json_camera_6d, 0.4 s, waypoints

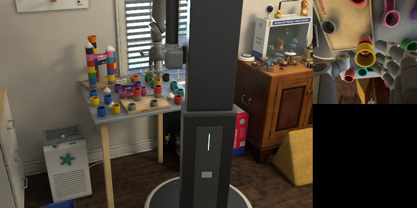R 7 -171 1910, 1 91 42, -17 -41 89, 42, tips 0 -33 176, 30 30 178, 0 32 178, -30 30 178. Base. Camera 1526, -1 -91 -42
{"arm": {"position": [0.007, -0.171, 1.910], "rotation": [-0.985, 0.081, -0.154, -0.173, -0.414, 0.894], "gripper": 0.042, "thumb": [0.000, -0.033, 0.176], "index": [0.030, 0.030, 0.178], "middle": [0.000, 0.032, 0.178], "ring": [-0.030, 0.030, 0.178]}, "base": [0.000, 0.000, 0.000]}

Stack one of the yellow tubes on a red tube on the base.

{"arm": {"position": [0.007, -0.156, 1.916], "rotation": [-0.985, 0.084, -0.152, -0.173, -0.421, 0.891], "gripper": 0.028, "thumb": [0.000, -0.030, 0.175], "index": [0.030, 0.030, 0.178], "middle": [0.000, 0.029, 0.177], "ring": [-0.030, 0.030, 0.178]}, "base": [0.000, 0.000, 0.000]}
